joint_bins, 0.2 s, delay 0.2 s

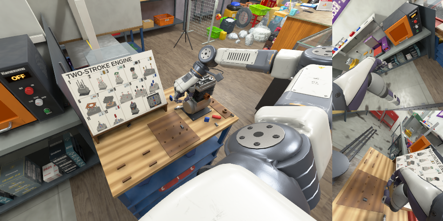R joints 52 93 -66 97 129 -62 -78, 414 -457 210, 1 2 -100, 38 92 3, 4, tips 18 33 106, 19 60 108, 7 44 64, -10 42 58, -22 41 52. L joints -7 88 55 110 93 -100 19, 394 467 515, 0 0 -100, -100 0 0, 96, tips 15 12 123, 21 -106 124, 4 -106 125, -13 -107 122, -28 -104 102. Torso joints 774. Base. Head -44 47. Camera 107 -55 685, 49 -48 -73, -70 -72 0

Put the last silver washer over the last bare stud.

132 124 136 97 128 104 118 0 128 128 128 128 128 128 128 128 128 128 128 128 128 128 128 128 128 128 128 128 128 128 255 128 128 128 128 128 128 128 128 128 128 128 128 128 128 128 128 128 128 128 128 128
